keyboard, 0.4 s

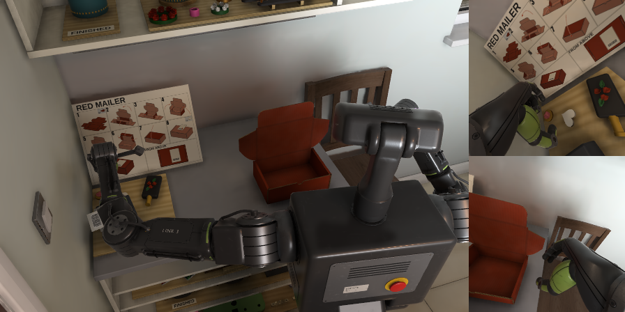R 351 810 1007, -42 91 5, -10 -10 99, 40, tips 15 20 124, 24 74 125, 6 74 125, -10 40 66, -22 39 60. L -442 910 925, -10 99 -4, 37 0 -93, 36, tips 15 -12 112, 15 -82 114, 6 -44 75, -10 -40 66, -22 -39 60. Base. Camera 1794, -2 66 75, 100 3 0

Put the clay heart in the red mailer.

L> f17 w1 x1
